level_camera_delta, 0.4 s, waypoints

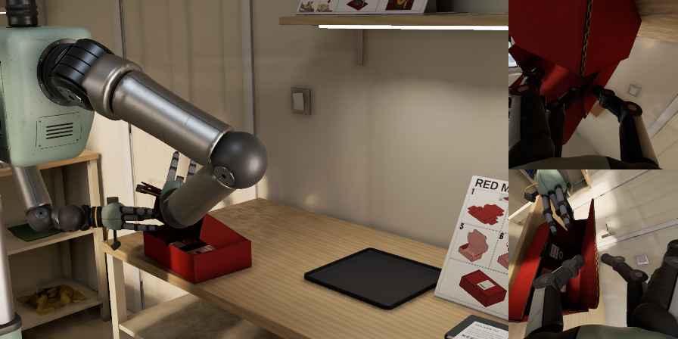R -215 471 1661, -15 19 97, 29 -93 23, 25, tips 0 -22 145, 23 102 129, 0 20 147, -23 100 132. L -293 569 1837, 100 -1 6, -6 10 99, 1, tips 0 8 144, 23 -77 146, 0 -12 148, -23 -84 143. Base. Camera 685, -1 24 97, 100 3 0

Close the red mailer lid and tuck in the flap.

R500500500500500500486t500508500i500500500m500493500r500504497 L497498497500500500521t500516500i500485491m500491498r500488491 B500500500
